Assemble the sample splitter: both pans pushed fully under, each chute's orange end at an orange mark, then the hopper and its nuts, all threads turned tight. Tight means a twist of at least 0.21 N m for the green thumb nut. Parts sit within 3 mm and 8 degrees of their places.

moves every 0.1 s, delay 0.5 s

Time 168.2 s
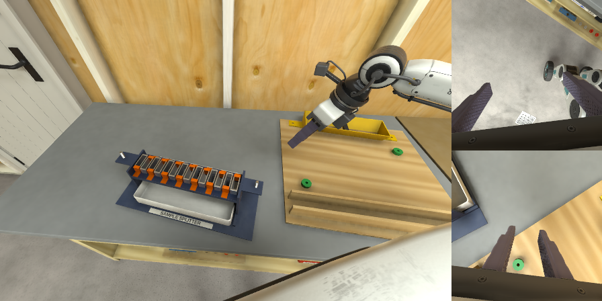C548 R564603357476595522582507557042e630540286 L387581229500600500583500555128e402510156 E483548

R536504524501514498500
R536504524500514498500
R536504525500513498500e496498508
R536504525501513498500
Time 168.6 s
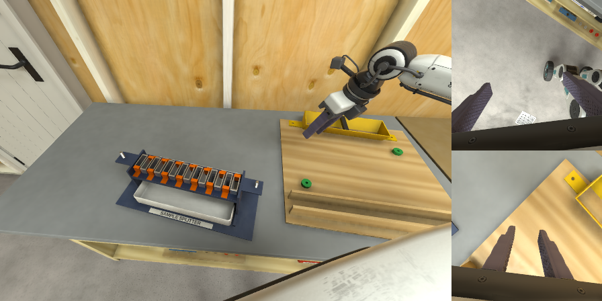C548 R580605368484596525592505538042e629541286 L387581229500600500583500555128e402510156 E483548

R536503525502514498500
R536504525502514498500
R536504525502514499500
R535504525502514499500
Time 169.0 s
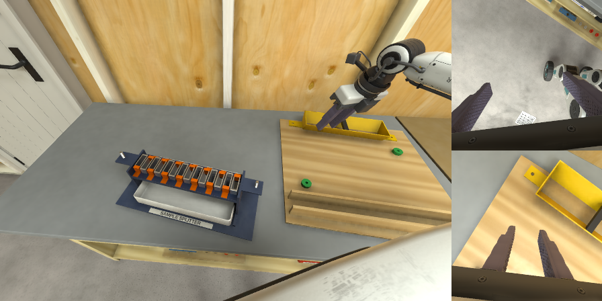C548 R594607377491596527598503521042e628541289 L387581229500600500583500555128e402510156 E483548

R536506525503514498500
R535509524503513498500
R528516519502511499500
R520521514502508499500
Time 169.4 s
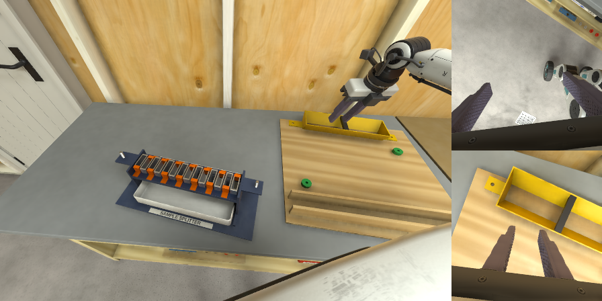C548 R610608388499595530600501499042e624541294 L387581229500600500583500555128e402510156 E483548

R511515508502504499500
hold
hold
hold
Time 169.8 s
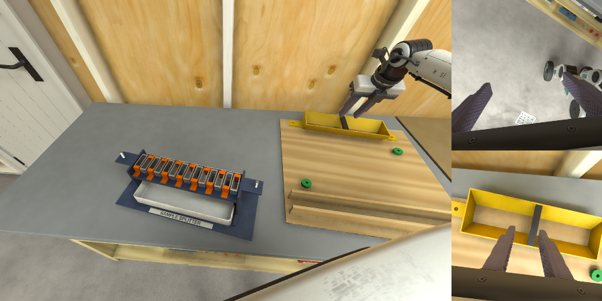C548 R625613398506595532598500480042e618544301 L387581229500600500583500555128e402510156 E483548

R499512501
R498524501
R498526501
R500521500
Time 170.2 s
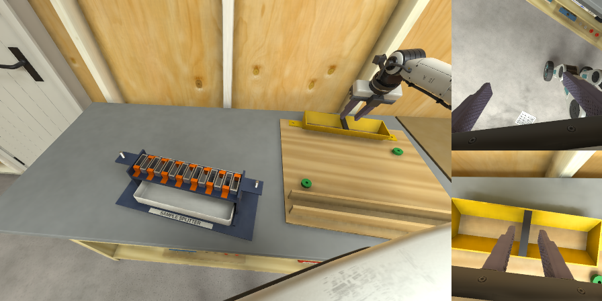C548 R628617400508594533597500477042e616545303 L387581229500600500583500555128e402510156 E483548

R500512500
hold
hold
R500500500500500500460
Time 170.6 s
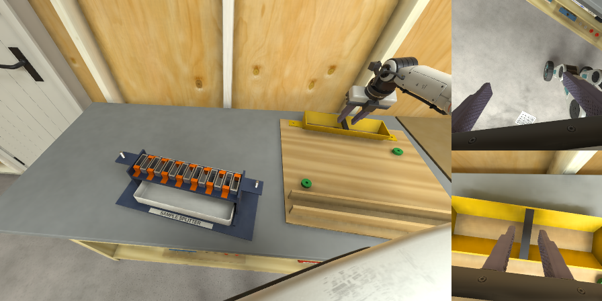C548 R627626400508594533597500477042e614548304 L387581229500600500583500555128e402510156 E483548

R500500500500500500460
R500500500500500500460
hold
R500500500500500500469
hold
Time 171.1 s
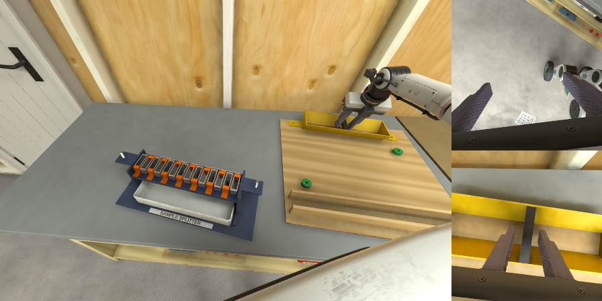C548 R627628400508594533597500477042e614550304 L387581229500600500583500555128e402510156 E483548

hold
hold
hold
hold
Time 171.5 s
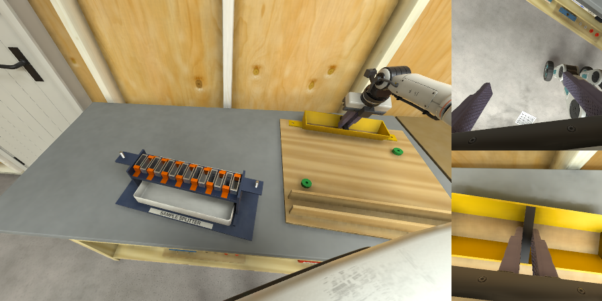C548 R627628400508594533597500477016e614550304 L387581229500600500583500555128e402510156 E483548

R498483499
R493467497
R480463491
R465469483
R457478479
R454486477
R452490477
R452490477e503495497
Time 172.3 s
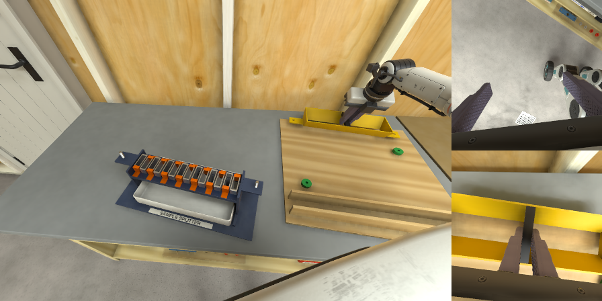C548 R623617398508594533597500477016e618545301 L387581229500600500583500555128e402510156 E483548

R452490477e500494501
R452490477500500501500
R451490477
R452489478
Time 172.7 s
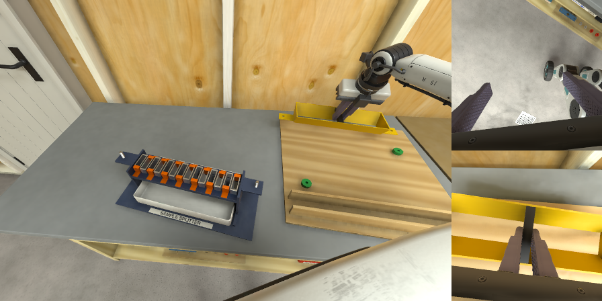C548 R603610389509594533597499476016e623543295 L387581229500600500583500555128e402510156 E483548

R452490478
R452490477
R452490477499500500500
R453490477e481496519
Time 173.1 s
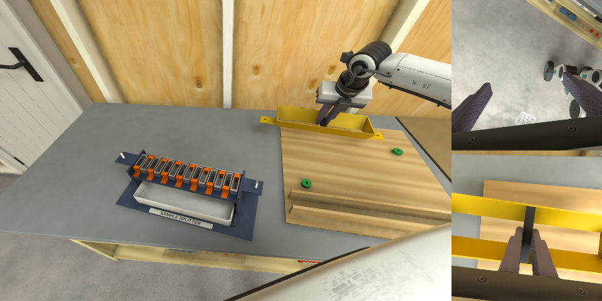C548 R585607380509594534597500476016e622541296 L387581229500600500583500555128e402510156 E483548

R453490478
R453490477500500501500
R452490477
R453489477500500500500
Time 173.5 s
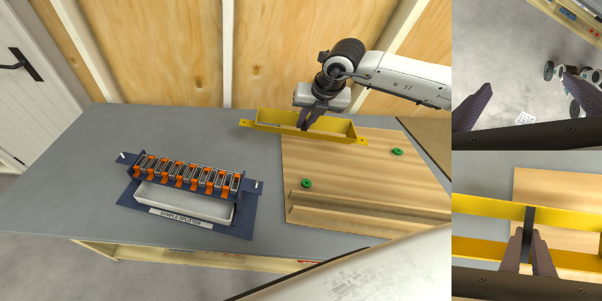C548 R564603370509594533597500476016e616542303 L387581229500600500583500555128e402510156 E483548

R453489477
R453490478
R453490478
R452490477e457487515
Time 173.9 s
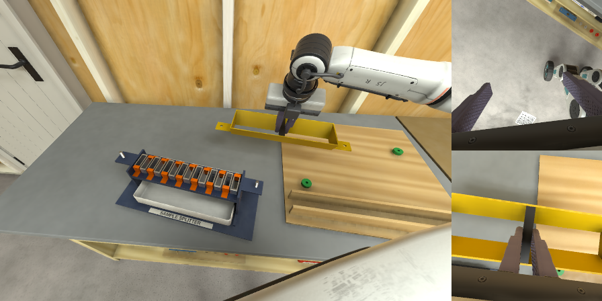C548 R540598359509594533597500475016e605541312 L387581229500600500583500555128e402510156 E483548

R452490477e456478511
R453490477e455473507
R453490477e454478504
R453489478e452477500
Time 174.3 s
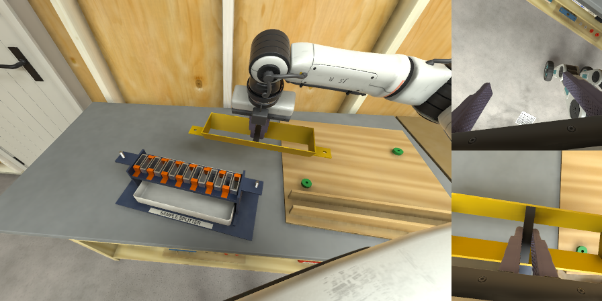C548 R522594350509594533597499475016e587540321 L387581229500600500583500555128e402510156 E483548

R453492477500500501500e453483497
R454494478e453491494
R463504482e462499494
R475514487
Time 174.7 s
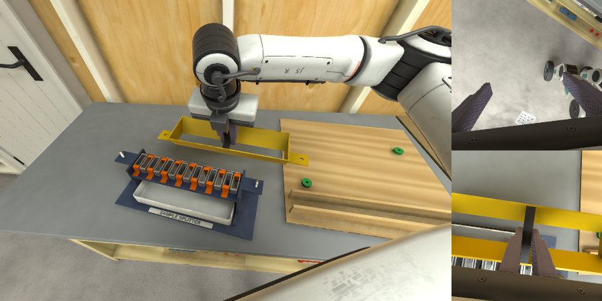C548 R498589339509594533597499475016e567529325 L387580229500600500583500555128e402510155 E483548

R487512494
hold
hold
hold
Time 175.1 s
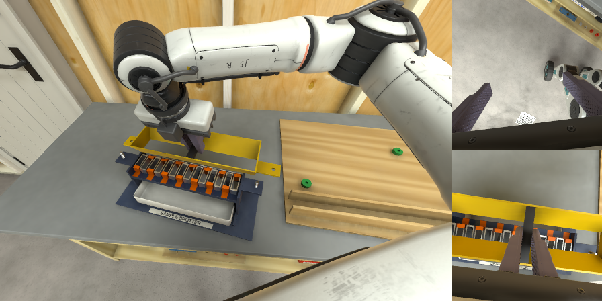C548 R479589330509594533597499474016e547525323 L387581229500600500583500555128e402510156 E483548

R501502499501501499500
R501506499
R501510500
R500512500
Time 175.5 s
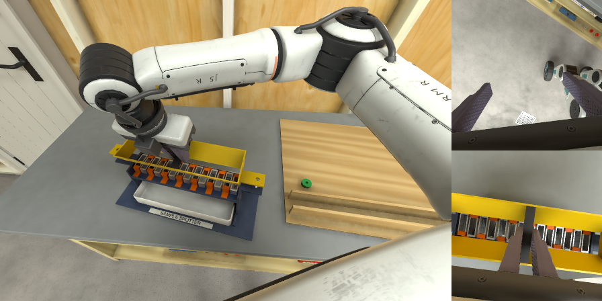C548 R476592329508594533597500475016e543527322 L387581229500600500583500555128e402510156 E483548

R500512500
R500510500
R500506500
hold
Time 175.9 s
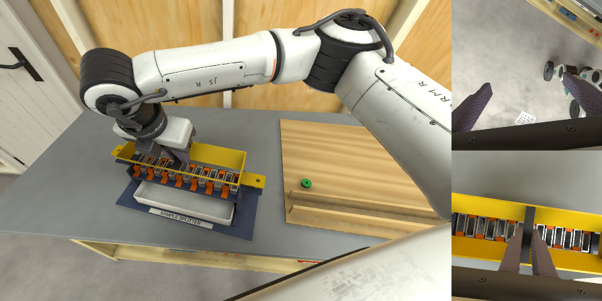C548 R476594328509594533596500474016e543528322 L387581229500600500583500555128e402510156 E483548

R500499499
hold
hold
hold
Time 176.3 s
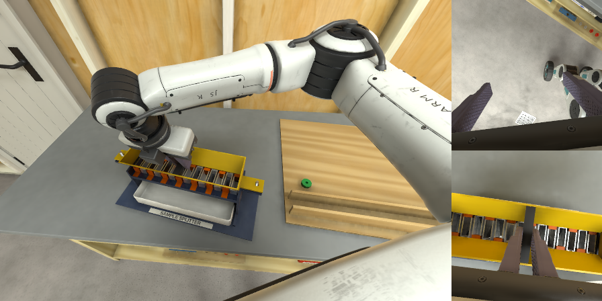C548 R476599329509594533597500474016e543531323 L387581229500600500583500555128e402510156 E483548

R500500500500500500519
hold
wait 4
R501490500
R502473501
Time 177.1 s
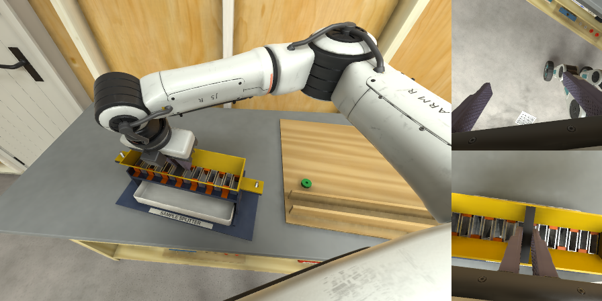C548 R476600329509594533597500474019e543531323 L387581229500600500583500555128e402510156 E483548

R513465503500502500513
R529468506500505500500e527472501
R543479509499507501500e540476502
R550493510498508501500
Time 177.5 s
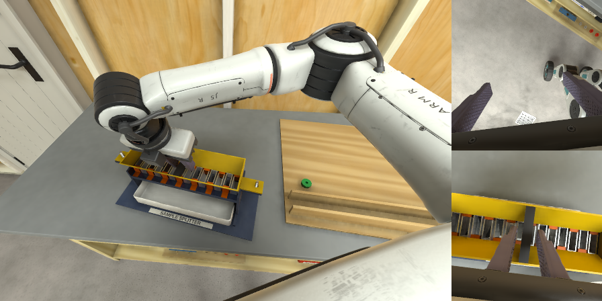C548 R476598328509594533597500474035e543530323 L387581229500600500583500555128e402510156 E483548

R553504511498508500500
R553509511499508500500
R553510511499509500500
R553510511499509500500
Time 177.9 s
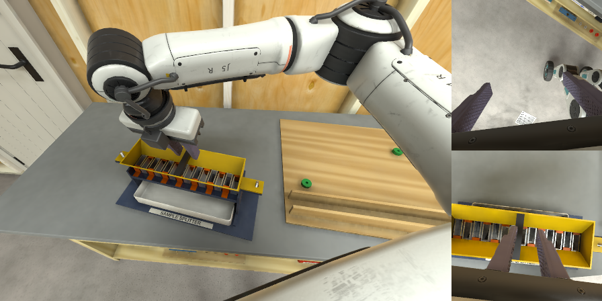C548 R487585331510594533595501468045e554520323 L387581229500600500583500555128e402510156 E483548

R553510512499508499500
R553511511499508499500
R553511511499509500500e544506481
R553510511499509500500
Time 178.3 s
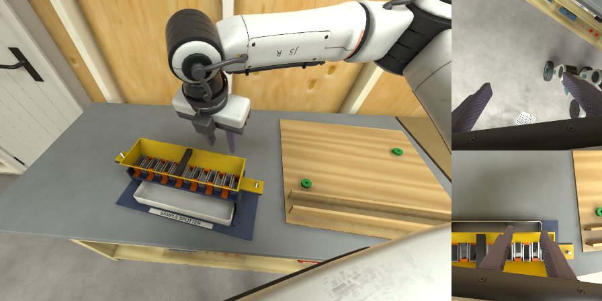C548 R508587335512595530591501458048e577523323 L387581229500600500583500555128e402510156 E483548

R552509511500508500500
R552510511500508499500
R553511511500509499500
R553511512500509499500
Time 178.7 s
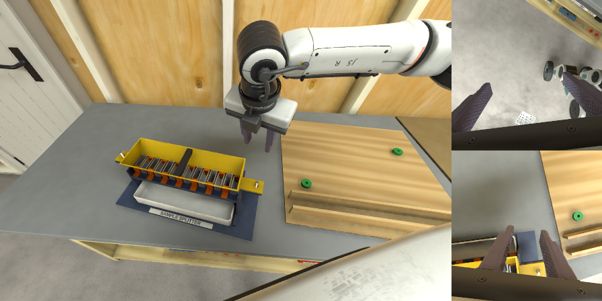C548 R531592340516595526584501447048e598527316 L387581229500600500583500555128e402510156 E483548

R553510511500508500500
R553510511500508500500
R553510511500508499500
R552510511500509499500
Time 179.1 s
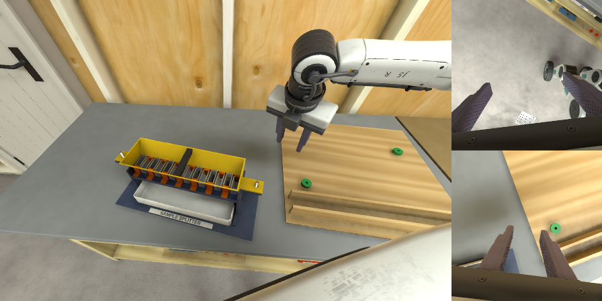C548 R558597345519595523576501435048e615531304 L387581229500600500583500555128e402510156 E483548

R552510512500509499500
R552509511500508499500
R553510511500508499500
R553510511501508499500
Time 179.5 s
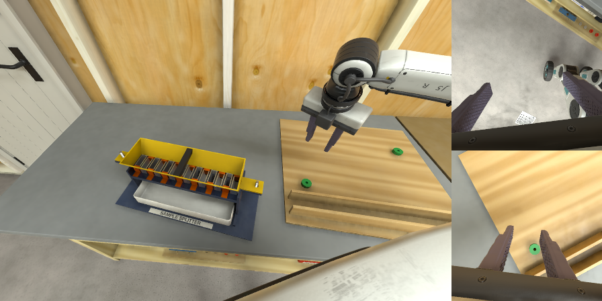C548 R578601349521595521568501427048e626535291 L387581229500600500583500555128e402510156 E483548

R552510511501508499500
R552510512501509499500
R553510512501509499500
R552510511501508499500
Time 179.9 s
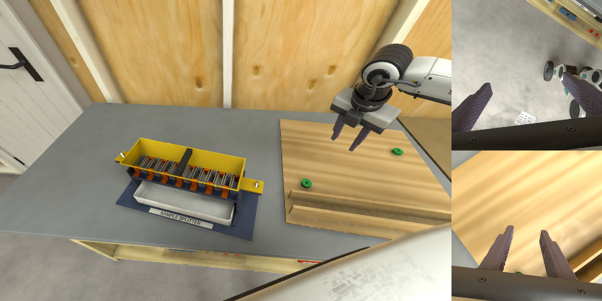C548 R605606355525595516557499418048e631537283 L387581229500600500583500555128e402510156 E483548

R552510511501508498500
R552509512501508498500
R551511512501508499500
R551513512501508499500e491500517
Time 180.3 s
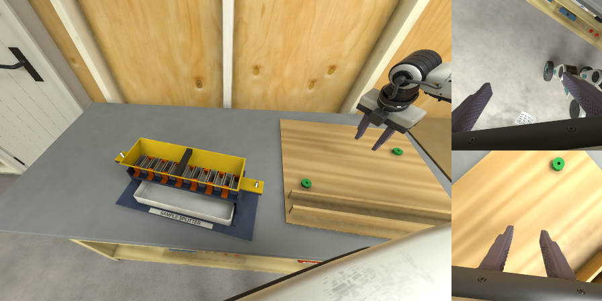C548 R625610359528595514547499412048e633538280 L387581229500600500583500555128e402510156 E483548

R544517511501507498500e489501520
R532523509502505498500
R518520506
R507510503
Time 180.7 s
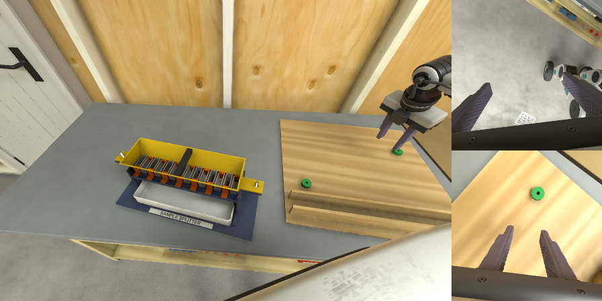C548 R649615363531595511535499406048e631539283 L387581229500600500583500555128e402510156 E483548

hold
R499500500500501500500
hold
R499500500500500500500
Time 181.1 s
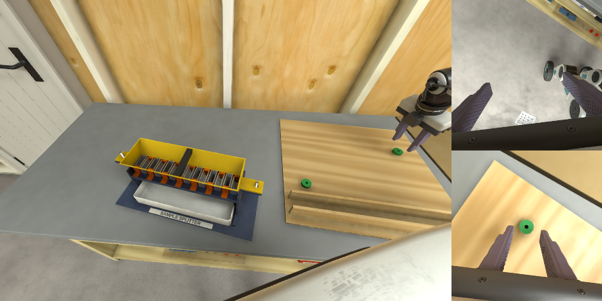C548 R667624367533594509526500403048e627541291 L387581229500600500583500555128e402510155 E483548

hold
hold
R500509501
R500517501500499500500
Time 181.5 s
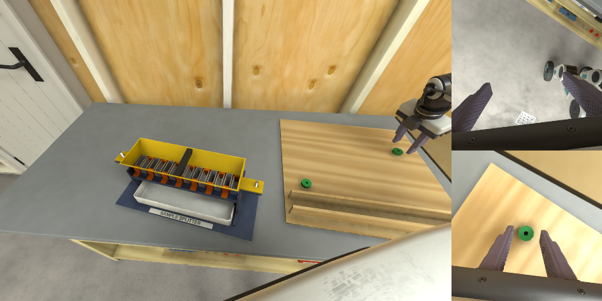C548 R667625367533594509525500403048e626541291 L387581229500600500583500555128e402510156 E483548

R500519500
R500516500
R500509500
R500503500
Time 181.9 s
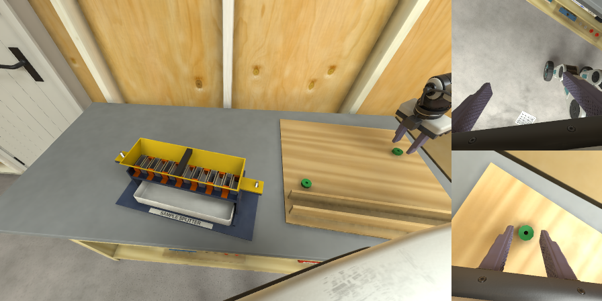C548 R667625367533594509526500403048e626542292 L387581229500600500583500555128e402510156 E483548

hold
R500500500500500500460
R500500500500500500460
R499500500500500500460
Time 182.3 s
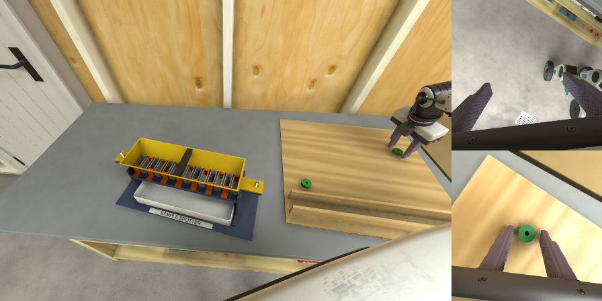C548 R667632367533594509526500404048e624544293 L387581229500600500583500555128e402510156 E483548

R500500500500500500465
hold
hold
hold
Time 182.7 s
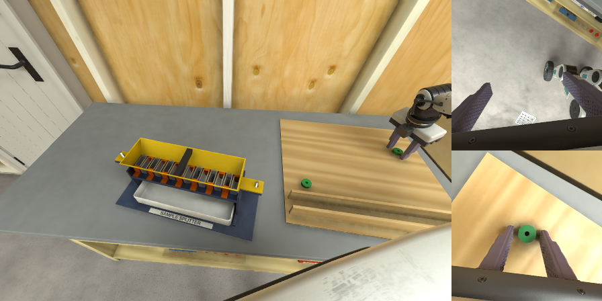C548 R667633367533594509527500404031e624544293 L387581229500600500583500555128e402510156 E483548

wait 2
R497482500500499500500
R491465499499497500500
R475460496498493502500
R459464494496489503500
R449473493495486503500
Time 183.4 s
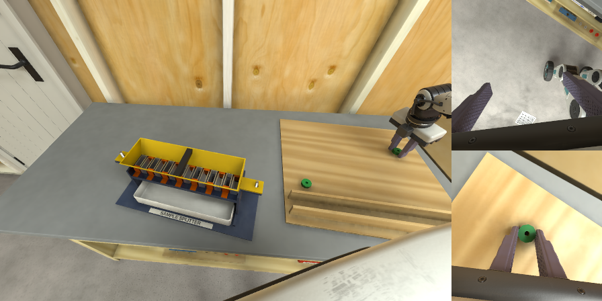C548 R667633367533594509527500404030e624544293 L387581229500600500583500555128e402510156 E483548

R443483492495484503500
R441489492495483503500
R440492492495482503500
R440493492495482504500
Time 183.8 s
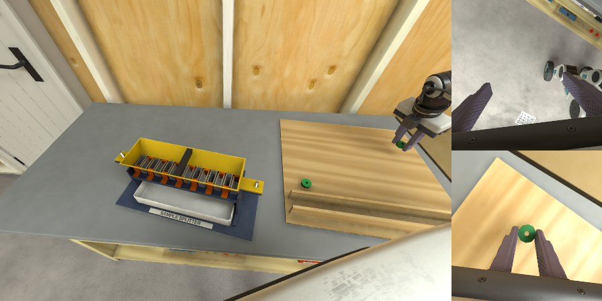C548 R659619367531595510534499406030e630539286 L387581229500600500583500555128e402510156 E483548

R440493492496483504500
R440493492496483504500e495495508 Le500500500
R440493492496482503500
R440492492497482503500
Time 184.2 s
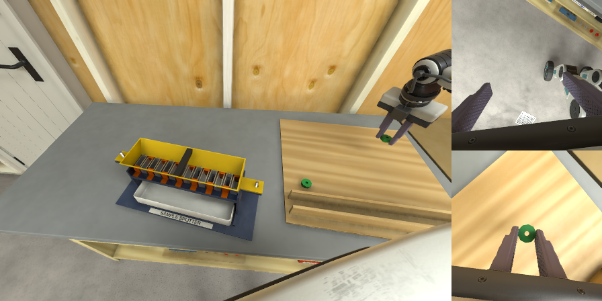C548 R631611363524596511559494420030e631538283 L387581229500600500583500555128e402510156 E483548

R441492492498483504500
R441492492498483504500
R441492492498482503500
R441492492498482503500e482492522
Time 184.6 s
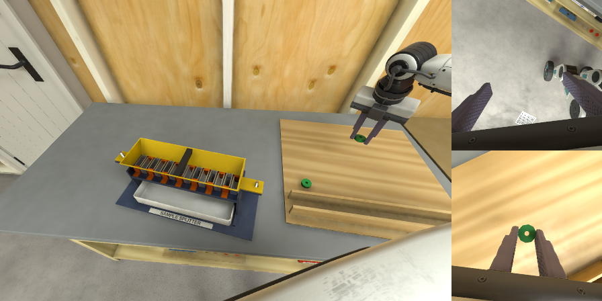C548 R605607360517598511579493439030e629536286 L387581229500600500583500555128e402510156 E483548

R441492493499483503500
R442491493499483503500
R442492492499482503500
R441492492500482504500
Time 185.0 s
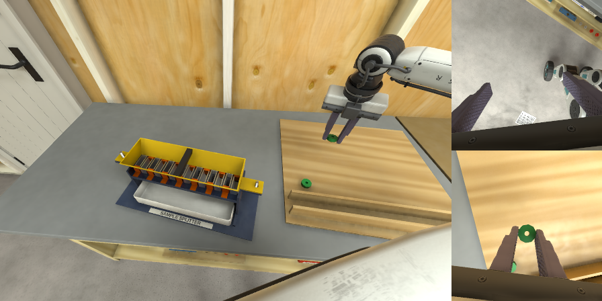C548 R582604357510599512591495459030e624535294 L387581229500600500583500555128e402510156 E483548

R441492492501483504500
R441492492501483503500
R441491492501482503500e466493521
R441491493501482503500e465493519
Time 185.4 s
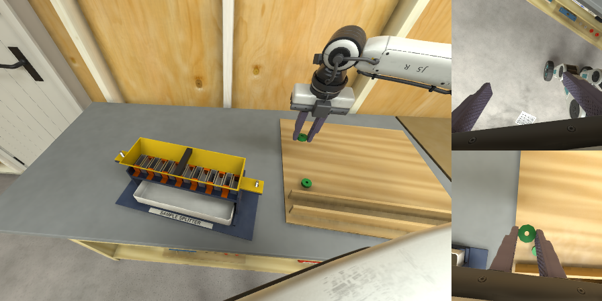C548 R553599353503599512599499488030e614532305 L387580229500600500583500555128e402510156 E483548

R442491493502482503500e463493517
R442492492502483503500
R442491493503483503500
R441492493503483503500
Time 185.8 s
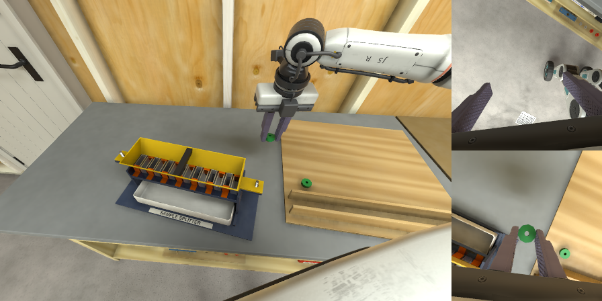C548 R527596350495599513599503515030e600530315 L387581229500600500583500555128e402510156 E483548

R441491493503483503500
R442491492504482503500
R442491492504482503500
R441491492504483503500
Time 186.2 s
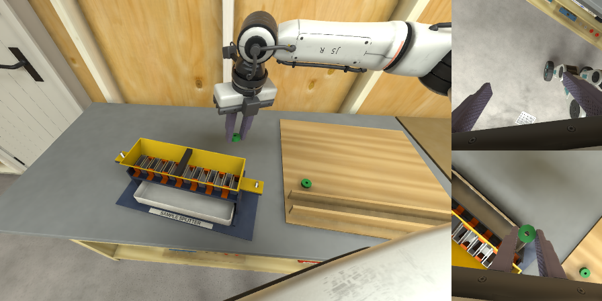C548 R504593347489599513592505538030e582528322 L387581229500600500583500555128e402510156 E483548

R441491492504483503500
R442491493505483503500
R444492493505484503500
R450495494505486503500
